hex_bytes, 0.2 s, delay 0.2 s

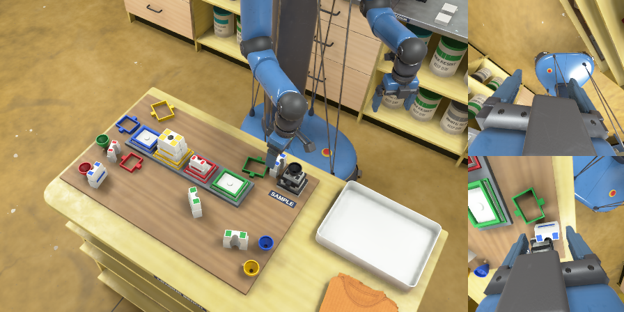R 128 1097 834, -9 99 6, 57 0 82, 78. L 498 1081 1014, 0 100 0, -100 0 -8, 94. Base. Camera 1188, 0 80 60, 100 0 0

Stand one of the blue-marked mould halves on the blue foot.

7FA8058587F67F78012A7800800800800800800000800800800
